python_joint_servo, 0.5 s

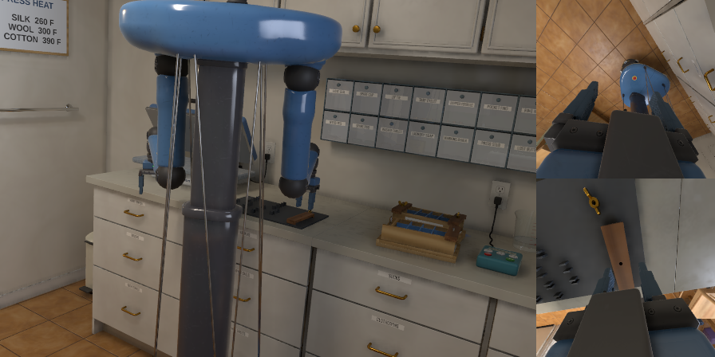R joints 5 1 109 0 -109 20, 434 -249 74, 1 -1 -100, -43 -90 0, 46. L joints 30 -14 127 0 -113 -15, 300 343 91, 0 0 -100, 26 -97 0, 94. Torso joints 824. Base. Camera -1530 -348 591, 97 13 -21, 15 -99 9
right.servo_j([0.092, 0.010, 1.904, -0.005, -1.899, 0.357])
right.gripper.move(0.046)
left.servo_j([0.524, -0.249, 2.214, 0.000, -1.966, -0.262])
left.gripper.move(0.094)
torso.move(0.824)
base.move(0.000, 0.000, 0.000)

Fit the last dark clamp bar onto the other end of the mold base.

right.servo_j([0.068, 0.016, 1.815, 0.003, -1.831, 0.386])
left.servo_j([0.524, -0.248, 2.213, 0.001, -1.966, -0.262])
